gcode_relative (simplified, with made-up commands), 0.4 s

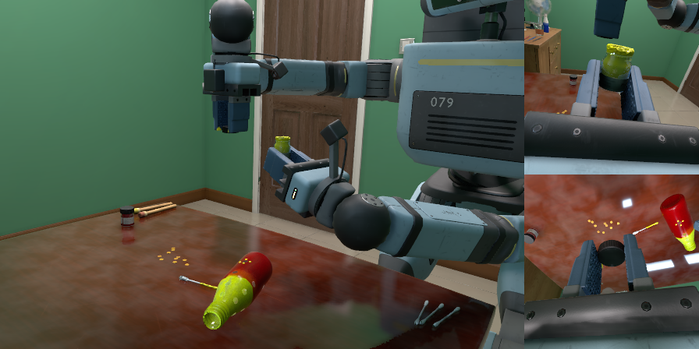R 699 -242 237, 0 0 -100, 11 99 0, 27. L 710 -121 191, -16 -93 34, -99 17 0, 26. Camera 1269 302 326, -75 -62 -22, -64 77 3

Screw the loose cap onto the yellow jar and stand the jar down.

T1 G91 G1 X3.3 Y44.7 Z23.8 A-0.1 B0.1 C15.6 S1.3
T2 G91 G1 X0.0 Y0.0 Z0.0 A0.0 B0.0 C0.0 S21.1
